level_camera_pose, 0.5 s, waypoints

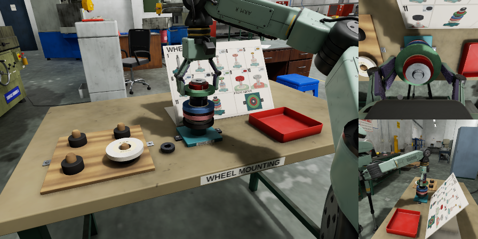R 53 206 655, 0 100 0, 96 0 29, 99. Base. Camera 359, -1 42 91, 100 3 0
R513551414500600500596500529099 B500500500

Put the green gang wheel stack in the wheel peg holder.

R503535413500600500596500529090
